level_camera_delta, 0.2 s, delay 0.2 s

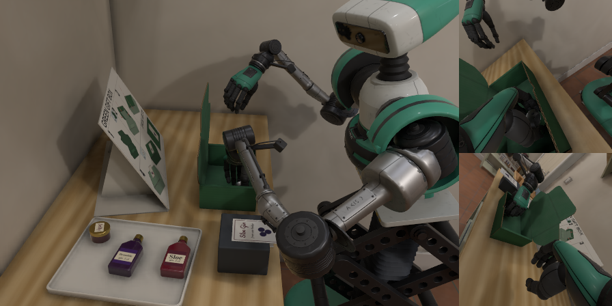R 53 528 1252, -27 96 1, -52 -14 -84, 30, tips 15 25 124, 21 69 125, 4 70 125, -12 70 122, -28 72 109. L 65 641 953, 4 100 -7, -3 -7 -100, 29, tips 15 -25 124, 21 -67 125, 4 -70 125, -12 -63 122, -28 -65 109. Base. Camera 671, 2 49 87, 100 -4 0

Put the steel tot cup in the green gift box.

R500500500500500500501t500500500i500500500m500500500r500500500l500500500 L499506500500500500504t500501500i500498500m500498500r500498500l500498500 B500500500
